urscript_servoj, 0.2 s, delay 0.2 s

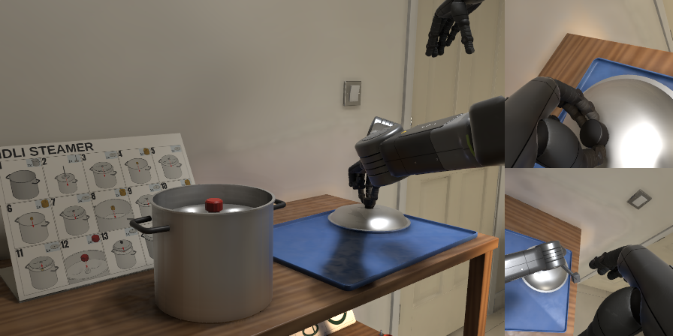R joints 116 4 -61 81 72 -115 70, 435 41 459, 0 0 -100, 100 0 0, 96, tips 15 -12 123, 21 106 124, 4 106 125, -13 107 122, -28 104 102. L joints 74 9 -67 49 46 -61 30, 688 58 69, 0 0 -100, -99 17 0, 26, tips 15 -26 124, 24 -67 125, 6 -66 125, -10 -40 63, -21 -39 56. Torso joints 317. Base. Camera -459 803 403, 93 -33 -18, -33 -94 0
servoj([2.0211, 0.0700, -1.0669, 1.4216, 1.2525, -2.0070, 1.2240]) # right
rq_move(0) # right
set_thumb([0.015, -0.012, 0.123]) # right
set_index([0.021, 0.106, 0.124]) # right
set_middle([0.004, 0.106, 0.125]) # right
set_ring([-0.013, 0.107, 0.122]) # right
set_little([-0.028, 0.104, 0.102]) # right
servoj([1.2921, 0.1497, -1.1647, 0.8569, 0.7999, -1.0617, 0.5314]) # left
rq_move(187) # left
set_thumb([0.015, -0.026, 0.124]) # left
set_index([0.024, -0.067, 0.125]) # left
set_middle([0.006, -0.066, 0.125]) # left
set_ring([-0.010, -0.040, 0.063]) # left
set_little([-0.021, -0.039, 0.056]) # left
set_torso([0.317])
set_base([0.000, 0.000, 0.0000])

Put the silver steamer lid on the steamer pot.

servoj([2.0238, 0.0687, -1.0657, 1.4213, 1.2536, -2.0089, 1.2251]) # right
servoj([1.3332, 0.2607, -1.1739, 1.0414, 0.8454, -1.1593, 0.5764]) # left
rq_move(227) # left
set_thumb([0.017, -0.052, 0.115]) # left
set_index([0.022, -0.052, 0.121]) # left
set_middle([0.005, -0.054, 0.120]) # left
set_ring([-0.010, -0.040, 0.059]) # left
set_little([-0.021, -0.039, 0.054]) # left
set_base([0.000, 0.000, -0.0001])
